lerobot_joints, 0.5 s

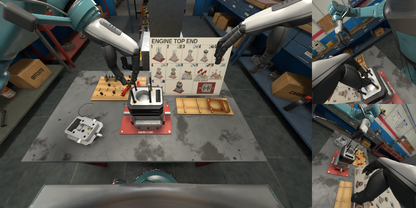R joints 131 68 -88 117 117 -73 -6, 432 -215 328, 0 0 -100, 50 87 1, 72, tips 15 3 125, 21 90 126, 4 90 126. L joints 97 38 -56 112 111 -85 -3, 403 77 294, -16 0 -99, -10 100 1, 1, tips 16 -35 125, 16 -56 126, 7 -45 63. Torso joints 213. Base. Head 0 55. Camera 181 0 495, 57 0 -82, 0 -100 0
{"right_j1.pos": 130.6, "right_j2.pos": 67.6, "right_j3.pos": -87.6, "right_j4.pos": 117.5, "right_j5.pos": 117.5, "right_j6.pos": -72.7, "right_j7.pos": -5.8, "right_grip.pos": 75, "right_thumb_x.pos": 15.1, "right_thumb_y.pos": 3.4, "right_thumb_z.pos": 124.5, "right_index_x.pos": 20.8, "right_index_y.pos": 89.9, "right_index_z.pos": 125.6, "right_middle_x.pos": 4.4, "right_middle_y.pos": 90.4, "right_middle_z.pos": 125.8, "left_j1.pos": 96.8, "left_j2.pos": 37.5, "left_j3.pos": -55.6, "left_j4.pos": 111.7, "left_j5.pos": 110.9, "left_j6.pos": -85.3, "left_j7.pos": -3.3, "left_grip.pos": 1, "left_thumb_x.pos": 16.3, "left_thumb_y.pos": -34.8, "left_thumb_z.pos": 124.7, "left_index_x.pos": 16.0, "left_index_y.pos": -56.0, "left_index_z.pos": 125.8, "left_middle_x.pos": 6.7, "left_middle_y.pos": -44.8, "left_middle_z.pos": 62.9, "t1.pos": 212.6, "forward.pos": 0.0, "left.pos": 0.0, "turn_left.pos": 0.0, "pan.pos": 0.1, "tilt.pos": 54.9}

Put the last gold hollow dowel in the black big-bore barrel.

{"right_j1.pos": 130.6, "right_j2.pos": 67.6, "right_j3.pos": -87.6, "right_j4.pos": 117.5, "right_j5.pos": 117.5, "right_j6.pos": -72.7, "right_j7.pos": -5.8, "right_grip.pos": 75, "right_thumb_x.pos": 15.2, "right_thumb_y.pos": 3.0, "right_thumb_z.pos": 124.6, "right_index_x.pos": 20.8, "right_index_y.pos": 90.1, "right_index_z.pos": 125.6, "right_middle_x.pos": 4.5, "right_middle_y.pos": 90.7, "right_middle_z.pos": 125.8, "left_j1.pos": 91.9, "left_j2.pos": 39.1, "left_j3.pos": -57.2, "left_j4.pos": 114.7, "left_j5.pos": 107.0, "left_j6.pos": -82.4, "left_j7.pos": -4.8, "left_grip.pos": 0, "left_thumb_x.pos": 17.4, "left_thumb_y.pos": -43.9, "left_thumb_z.pos": 122.2, "left_index_x.pos": 17.9, "left_index_y.pos": -46.1, "left_index_z.pos": 122.3, "left_middle_x.pos": 6.7, "left_middle_y.pos": -44.8, "left_middle_z.pos": 62.8, "t1.pos": 212.6, "forward.pos": 0.0, "left.pos": 0.0, "turn_left.pos": 0.0, "pan.pos": 0.0, "tilt.pos": 55.0}
